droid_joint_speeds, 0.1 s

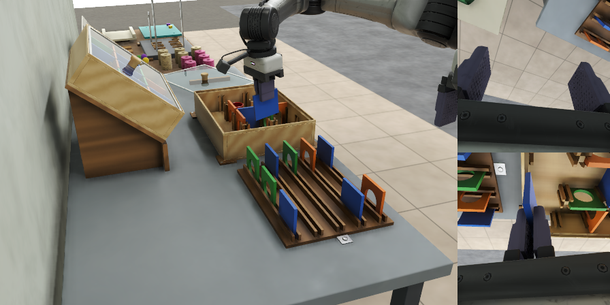R joints 118 79 -120 115 97 -90 35, 401 -438 962, -10 1 -99, -2 -100 -1, 5. L joints 104 34 -85 114 106 -97 81, 436 107 1082, 0 0 -100, 0 -100 0, 94. Torso joints 269. Base. Camera 1001 388 1330, -45 -76 -46, -85 52 -2

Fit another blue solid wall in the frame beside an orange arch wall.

[-0.04, 0.36, 0.07, -0.20, -0.12, -0.15, 0.17, 1.00, 0.00, 0.00, 0.00, -0.01, 0.00, 0.00, -0.01, 0.00, 0.000, 0.000, 0.000, 0.00]
